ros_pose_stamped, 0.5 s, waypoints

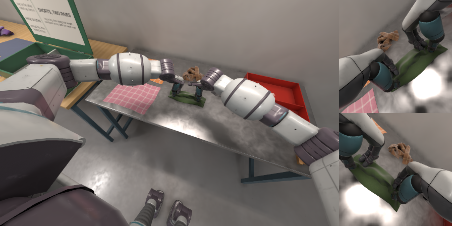R 714 68 43, -13 -4 -99, 95 26 -14, 12, tips 21 42 153, 30 74 155, 6 74 155. L 689 220 44, -14 1 -99, -98 10 14, 17, tips 21 -39 153, 30 -76 154, 6 -76 154. Base. Head 24 57. Camera 155 29 672, 49 22 -84, 41 -91 0
right_pose: {position: {x: 0.7135, y: 0.0675, z: 0.0428}, orientation: {x: -0.604, y: -0.794, z: 0.056, w: 0.041}}
right_gripper: {position: 0.0120}
right_thumb: {thumb_x: 0.0213, thumb_y: 0.0416, thumb_z: 0.1534}
right_index: {index_x: 0.0301, index_y: 0.0740, index_z: 0.1546}
right_middle: {middle_x: 0.0057, middle_y: 0.0741, middle_z: 0.1546}
left_pose: {position: {x: 0.6889, y: 0.2204, z: 0.0438}, orientation: {x: 0.667, y: -0.741, z: -0.053, w: 0.049}}
left_gripper: {position: 0.0167}
left_thumb: {thumb_x: 0.0209, thumb_y: -0.0389, thumb_z: 0.1531}
left_index: {index_x: 0.0299, index_y: -0.0756, index_z: 0.1543}
left_middle: {middle_x: 0.0055, middle_y: -0.0764, middle_z: 0.1543}
base: {forward: 0.0000, left: 0.0000, turn_left: 0.000}
head: {pan: 0.421, tilt: 1.001}

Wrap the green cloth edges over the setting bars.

right_pose: {position: {x: 0.6848, y: 0.0624, z: 0.0536}, orientation: {x: -0.604, y: -0.794, z: 0.056, w: 0.041}}
right_gripper: {position: 0.0293}
right_thumb: {thumb_x: 0.0214, thumb_y: 0.0329, thumb_z: 0.1532}
right_index: {index_x: 0.0298, index_y: 0.0835, index_z: 0.1542}
right_middle: {middle_x: 0.0057, middle_y: 0.0829, middle_z: 0.1544}
left_pose: {position: {x: 0.6591, y: 0.2188, z: 0.0536}, orientation: {x: 0.667, y: -0.741, z: -0.053, w: 0.049}}
left_gripper: {position: 0.0301}
left_thumb: {thumb_x: 0.0210, thumb_y: -0.0332, thumb_z: 0.1531}
left_index: {index_x: 0.0300, index_y: -0.0828, index_z: 0.1544}
left_middle: {middle_x: 0.0059, middle_y: -0.0831, middle_z: 0.1543}
head: {pan: 0.420, tilt: 1.001}
